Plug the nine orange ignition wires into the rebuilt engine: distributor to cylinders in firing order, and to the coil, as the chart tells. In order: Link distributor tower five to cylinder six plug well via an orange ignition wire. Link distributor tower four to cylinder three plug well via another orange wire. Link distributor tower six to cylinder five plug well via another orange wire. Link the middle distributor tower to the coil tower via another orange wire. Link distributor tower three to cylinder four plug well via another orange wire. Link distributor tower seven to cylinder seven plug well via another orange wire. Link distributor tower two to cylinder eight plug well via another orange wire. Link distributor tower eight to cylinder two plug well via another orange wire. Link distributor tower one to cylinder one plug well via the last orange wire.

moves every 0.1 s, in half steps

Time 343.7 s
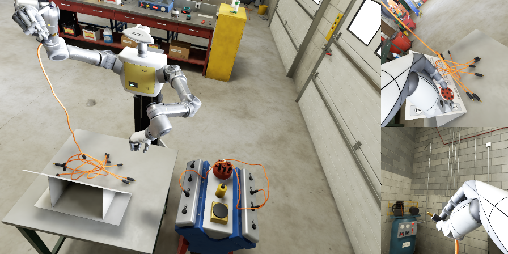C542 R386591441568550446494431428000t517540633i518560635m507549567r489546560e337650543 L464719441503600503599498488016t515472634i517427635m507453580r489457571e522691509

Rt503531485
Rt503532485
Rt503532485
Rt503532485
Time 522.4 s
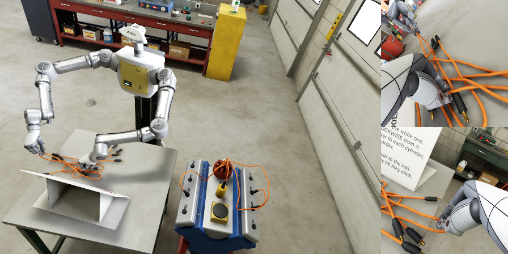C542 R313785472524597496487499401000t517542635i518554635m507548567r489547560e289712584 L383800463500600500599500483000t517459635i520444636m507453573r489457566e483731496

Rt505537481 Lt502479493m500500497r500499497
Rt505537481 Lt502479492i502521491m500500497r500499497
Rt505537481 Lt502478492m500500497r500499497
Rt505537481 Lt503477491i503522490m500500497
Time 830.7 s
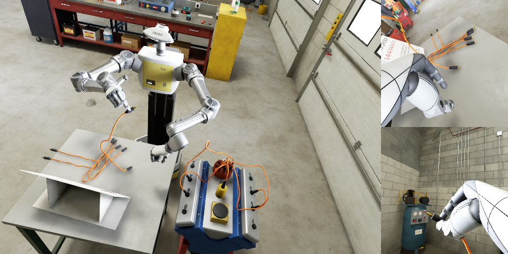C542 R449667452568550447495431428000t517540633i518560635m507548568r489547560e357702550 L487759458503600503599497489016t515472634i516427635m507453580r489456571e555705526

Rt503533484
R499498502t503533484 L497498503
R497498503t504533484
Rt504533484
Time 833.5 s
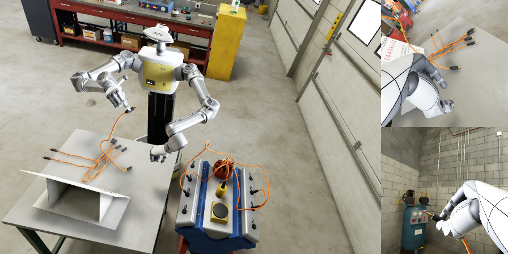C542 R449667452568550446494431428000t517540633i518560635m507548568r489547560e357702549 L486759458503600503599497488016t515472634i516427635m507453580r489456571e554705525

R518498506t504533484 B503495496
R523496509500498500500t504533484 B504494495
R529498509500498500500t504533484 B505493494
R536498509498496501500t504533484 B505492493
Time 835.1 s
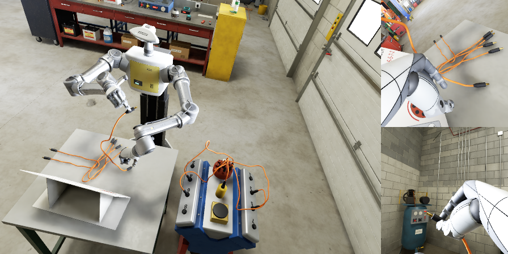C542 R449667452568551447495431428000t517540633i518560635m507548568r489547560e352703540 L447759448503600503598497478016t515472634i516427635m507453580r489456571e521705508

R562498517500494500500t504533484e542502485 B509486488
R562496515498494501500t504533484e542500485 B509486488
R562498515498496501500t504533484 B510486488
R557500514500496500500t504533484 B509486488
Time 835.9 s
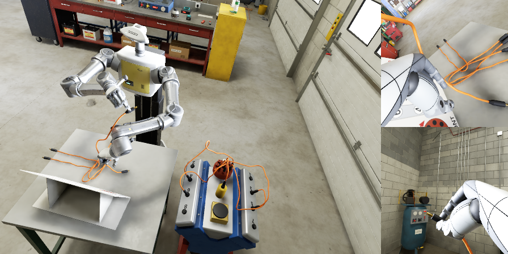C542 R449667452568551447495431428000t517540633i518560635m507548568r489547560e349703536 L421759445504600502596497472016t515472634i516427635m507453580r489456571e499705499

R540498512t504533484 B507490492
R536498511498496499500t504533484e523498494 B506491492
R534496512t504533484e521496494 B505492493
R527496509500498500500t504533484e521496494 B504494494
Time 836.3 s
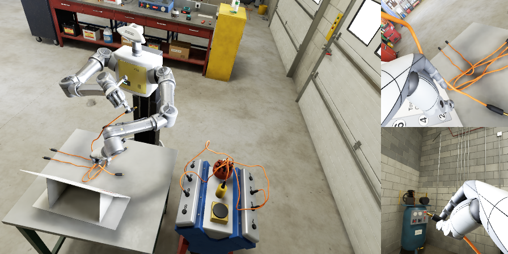C542 R449667452568550446495430428000t517540633i518560635m507548568r489547560e348702536 L413759444504600502595497469016t515472634i516427635m507453580r489456571e492705497

R525498510500498500500t504533484 B504495495
R520498507t504533484 B503495496
R512498505t504533484
R505498505t504533484 Li500500501 B501498499
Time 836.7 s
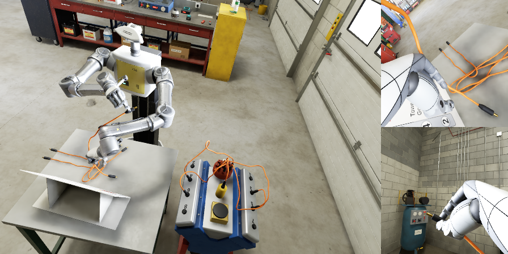C542 R449667452568550446495430428000t517540633i518560635m507548568r489547560e348702535 L408759443504600502595497468016t515472634i516427635m507453580r489456571e488705496

Rt504533484
R502496506t504533484
Rt504533484 Li500501499
Rt504533484
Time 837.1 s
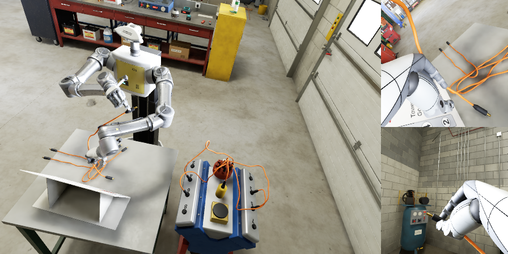C542 R449667452568550446494430428000t517540633i518560635m507548568r489547560e348702535 L408759444504600502595497468016t515472634i516427636m507453580r489456571e488705495

Rt504533484
Rt504533484
Rt504533484
Rt504533484
Rt504533484
Rt504533484
Rt504533484
Rt504533484
Rt504533484
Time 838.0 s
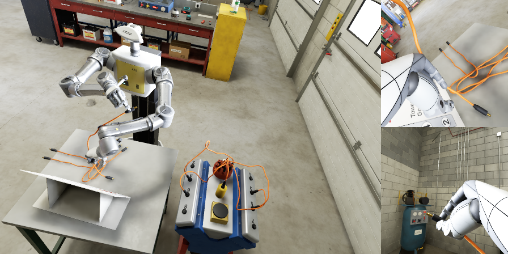C542 R449667452568550446494430428000t517540633i518560635m507548568r489547560e348702535 L408759444504600502595497468015t515472634i517428635m507453580r489456571e488705495

Rt504533484 L502498506
R501498510t504533484 L513502511502502499500
R506500517t504533484 L530510519503504497500
R513502526t504533484 L554520532509508496500
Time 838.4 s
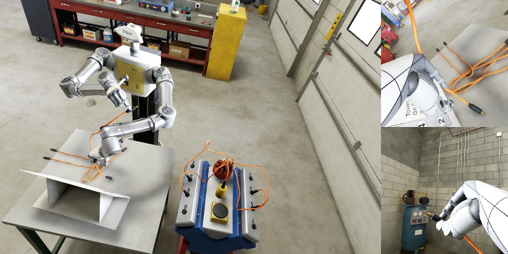C542 R450667454568550446495430428000t517540633i518560635m507548568r489547560e348703535 L411760445504600503594497467015t515472634i517428635m507453580r489456571e491705496

R514504531t504533484 L575528542513510495500
R514504529t504533484 L587536548515510494500
R509502520t504533484 L587540548514512492500
R504500514t504533484 L576550544514512492500e534520510
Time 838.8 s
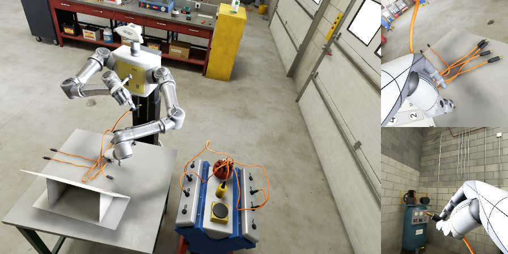C542 R453668459568550446494430428000t517540633i518560635m507548568r489547560e349705535 L430769456510599513591496458015t515472634i517428635m507453580r489456571e503709499

Rt504533484 L561560536515512494500e517524508
Rt504533484 L541554524513510495500
Rt504533484 L524542514509506496500
Rt504533484 L508520508
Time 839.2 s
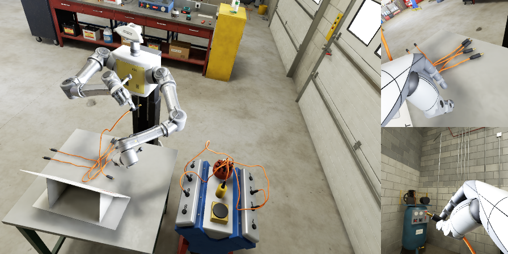C542 R453668459568550446494430428000t517540633i518560635m507548568r489547560e349705535 L438779460513597520588497453015t515472634i517428635m507453580r489456571e506714500

Rt504533484
Rt504533484
Rt504533484
Rt504533484 L501498504
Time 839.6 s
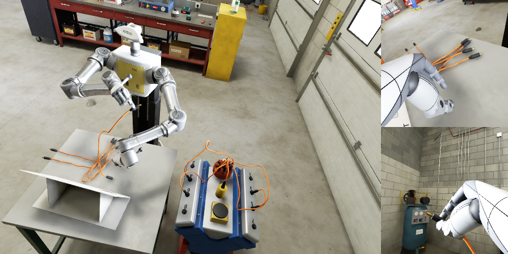C542 R453668459568550446494430428000t517540633i518560635m507548568r489547560e349705535 L438779460514597520588497453015t515472634i517428635m507453580r489456571e506714501

Rt504533484
Rt504533484
Rt504533484
Rt504533484
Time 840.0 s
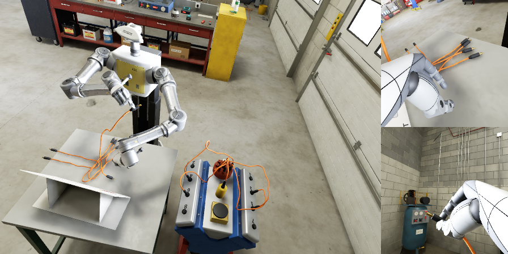C542 R453668459568550446494430428000t517540633i518560635m507548568r489547560e349705535 L438780460514597520588497453015t515472634i517428635m507453580r489456571e507714501

Rt504533484
Rt504533484
Rt504533484
Rt504533484
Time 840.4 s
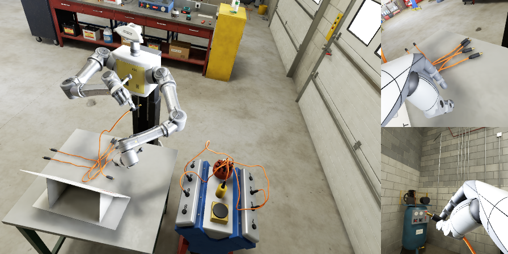C542 R453668459568550446494430428000t517540633i518560635m507548568r489547560e349705535 L438780460514597520588497453015t515472634i517428635m507453580r489456571e507714501

Rt504533484
Rt504533484
Rt504533484
Rt504533484
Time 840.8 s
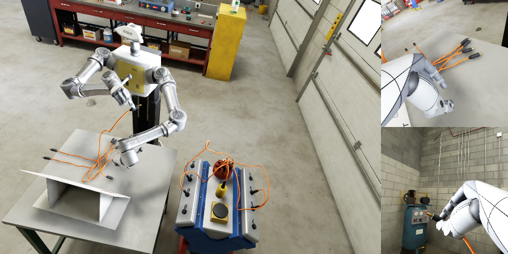C542 R453668459568550446494430428000t517540633i518560635m507548568r489547560e349705535 L438780460514597520588497453015t515472634i517428635m507453580r489456571e507714501

Rt504533484
Rt504533484
Rt504533484
Rt504533484
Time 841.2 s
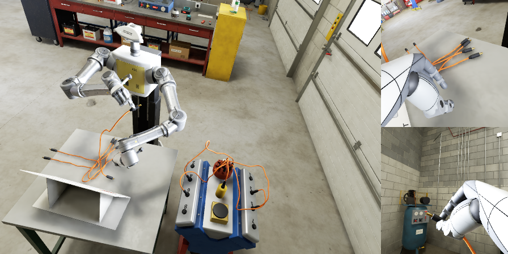C542 R453668459568550446494430428000t517540633i518560635m507548568r489547560e349705535 L438780460514597520588497453015t515472634i517428635m507453580r489456571e507714501

Rt504533483
Rt504533483
Rt504533484
Rt504533484
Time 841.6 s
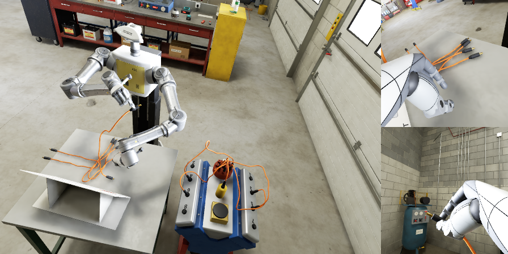C542 R453668459568550446494430428000t517540633i518560635m507548568r489547560e349705535 L438780460514597520588497453015t515472634i517428635m507453580r489456571e507714501

Rt504533484
Rt504533484
Rt504533484
Rt504533484
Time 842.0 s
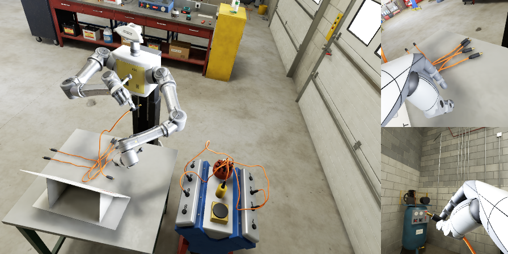C542 R453668459568550446494430428000t517540633i518560635m507548568r489547560e349705535 L438780460514597520588497453015t515472634i517428635m507453580r489456571e507714501

Rt504533484
Rt504533484
Rt504533484
Rt504533484
Rt504533484
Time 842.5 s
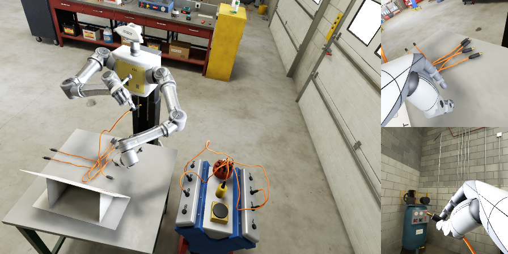C542 R453668459568550446494430428000t517540633i518560635m507548568r489547560e349705535 L438780460514597520588497453015t515472634i517428635m507453580r489456571e507714501

Rt504533484
Rt504533484
Rt504533484
Rt504533484
Rt504533484
R500494508t504533484 L503494503
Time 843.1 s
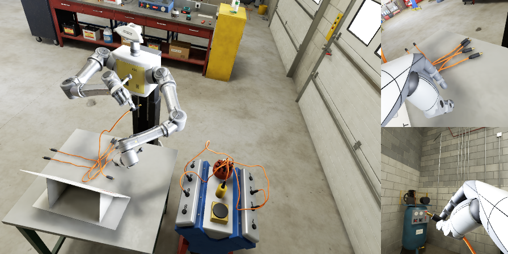C542 R453668459568550446494430428000t517540633i518560635m507548568r489547560e349705535 L438780460514597520588497453015t515472634i517428635m507453580r489456571e507714501

R504490514t504533484 L509490502498500501500
R508484525500502500500t504533484 L519482503496498501500
R516478537500504500500t504533484 L534476504
R521468550500506500500t504533484e510474497 L550466501496496501500
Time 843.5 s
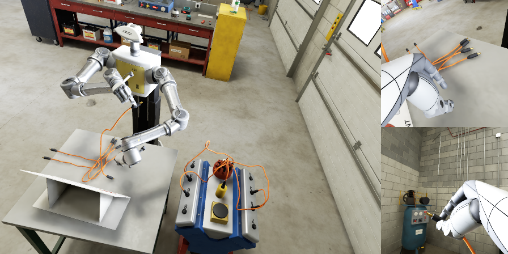C542 R454666463567550445493431428000t517540633i518560635m507548568r489547560e350704535 L442777460513597518589497454015t515472634i517428635m507453580r489456571e511712502

R529460563500506500500t504533484e507448496 L562456500495494503500
R531454572500508500500t504533484e506426498 L572448500493494504500
R535452580501510502500t504533484e509408502 L581444502491494504500
R534446582501510502500t504533484e519414503 L585442501493492504500
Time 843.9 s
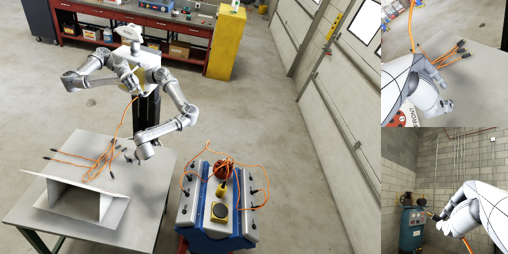C542 R461657476564550442489431429000t517540633i518560635m507548568r489547560e352690535 L457767460510599513591497458015t515472634i517428635m507453580r489456571e525706508

R536448584500508500500t504533484e530424505 L587442500492492502500
R538448581500508500500t504533484e532414510 L584442499492492502500
R536448582501510502500t504533484e539410515 L584440499493492504500
R533452580501510502500t504533484e540410520 L581444500493494504500
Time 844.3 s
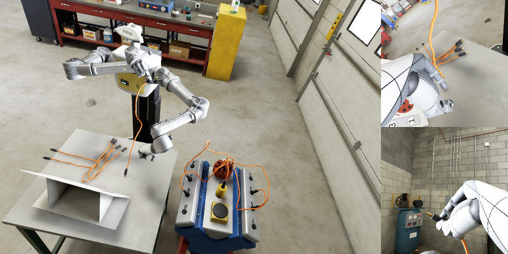C542 R468647493560550437484430430000t517540633i518560635m507548568r489547560e359672537 L475755459507599508593497464015t515472634i517428635m507453580r489456571e538697517

R532458574501508502500t504533484e535416524 L577448501492494502500
R526472559500506500500t504533484e532438521 L566456501494494502500
R518488545500506500500t504533484 L552462501496494501500
R509506527t504533484 L537472499496496501500
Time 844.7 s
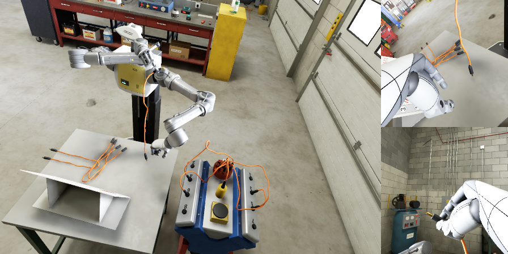C542 R474641505557550434481430431000t517540633i518560635m507548568r489547560e365659541 L489746459504600503595497468015t515472634i517428635m507453580r489456571e546692524

R503520512t504533484 L523482500
R497534495500502500500t504533484 L511490501
R492544486t504533484
R488548476t504533484e484534488
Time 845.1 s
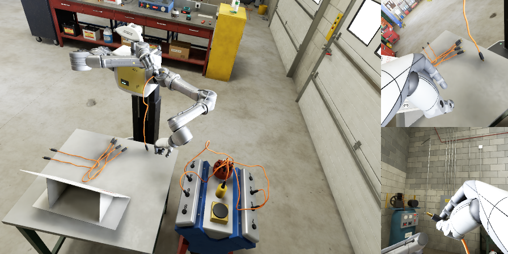C542 R474648504556550434480430431000t517540633i518560635m507548568r489547560e366663539 L493744459504600502595497469015t515472634i517428635m507453580r489456571e547690526

R484548471t504533484e479534489
R478546464t504533484e475536490
R477544459t504533484
R473540451t504533484
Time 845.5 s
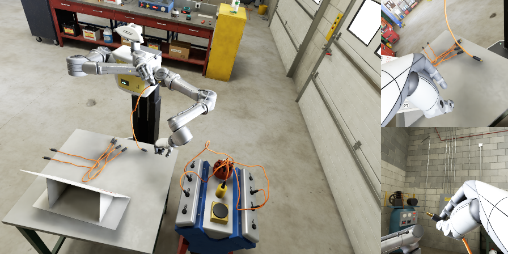C542 R470658496556550434480430431000t517540633i518560635m507548568r489547560e361670537 L493744459504600502595497469015t515472634i517428635m507453580r489456571e547690526

R471538445t504533484
R468532442t504533484
R468528440t504533484
R465522437t504533484
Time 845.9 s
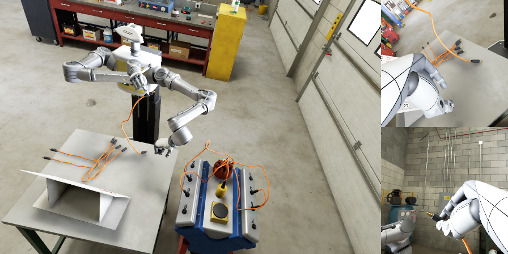C542 R464665483556550434480431431000t517540633i518560635m507548568r489547560e355679536 L492744459504600502595497469015t515472634i517428635m507453580r489456571e547690526

R464520433500500500500t504533484
R464518433t504533484
R465514439t504533484e482520501
R470512448t504533484
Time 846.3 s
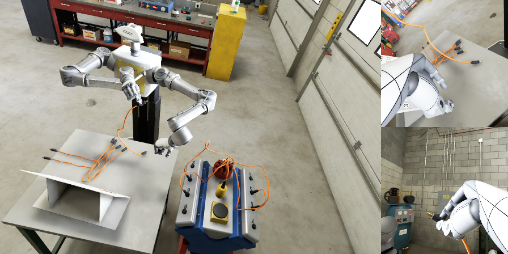C542 R458670469556550434480431431000t517540633i518560635m507548568r489547560e350685536 L492744459504600502595497469015t515472634i517428635m507453580r489456571e547690526

R475508459t504533484
R480506472t504533484
R487502483t504533484
R492500492t504533484
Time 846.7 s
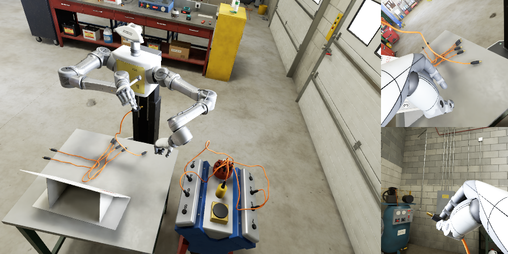C542 R454672461556550434480431431000t517540633i518560635m507548568r489547560e348687536 L492744459504600502595497469015t515472634i517428635m507453580r489456571e547690526

Rt504533484
Rt504533484
Rt504533484
Rt504533484
Rt504533484
